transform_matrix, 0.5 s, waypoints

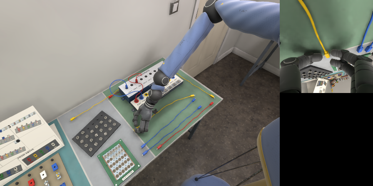R 638 -293 15, 37 44 -82, -52 83 22, 21, tips 0 -22 159, 15 21 161, -15 21 160. Base. Camera 494 119 921, 15 -60 -79, -98 -20 -4
matrix: -0.773 -0.518 0.366 0.638 -0.344 0.827 0.444 -0.293 -0.533 0.217 -0.818 0.015; gripper: 0.021; thumb: 0.000 -0.022 0.159; index: 0.015 0.021 0.161; middle: -0.015 0.021 0.160
base: 0.000 0.000 0.000

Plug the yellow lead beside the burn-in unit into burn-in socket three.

matrix: -0.773 -0.518 0.367 0.643 -0.344 0.827 0.444 -0.288 -0.533 0.217 -0.818 0.010; thumb: 0.000 -0.023 0.159
